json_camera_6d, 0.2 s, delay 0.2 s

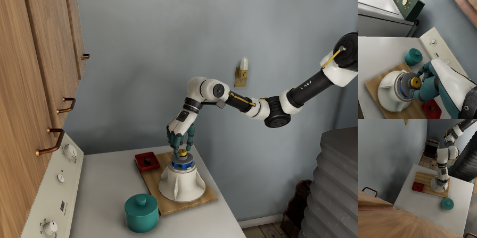R 14 108 918, 1 91 42, -69 31 -66, 23, tips 15 20 124, 15 73 125, 6 44 74, -10 40 66, -21 39 60. Base. Camera 634, 0 -91 -40
{"arm": {"position": [0.014, 0.108, 0.918], "rotation": [0.726, 0.283, -0.627, -0.688, 0.305, -0.659], "gripper": 0.023, "thumb": [0.015, 0.020, 0.124], "index": [0.015, 0.073, 0.125], "middle": [0.006, 0.044, 0.074], "ring": [-0.010, 0.040, 0.066], "little": [-0.021, 0.039, 0.060]}, "base": [0.000, 0.000, 0.000]}

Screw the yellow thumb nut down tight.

{"arm": {"position": [0.012, 0.108, 0.917], "rotation": [0.999, 0.012, -0.033, -0.035, 0.404, -0.914], "gripper": 0.023, "thumb": [0.015, 0.020, 0.124], "index": [0.015, 0.073, 0.125], "middle": [0.006, 0.044, 0.074], "ring": [-0.010, 0.040, 0.066], "little": [-0.021, 0.039, 0.060]}, "base": [0.000, 0.000, 0.000]}
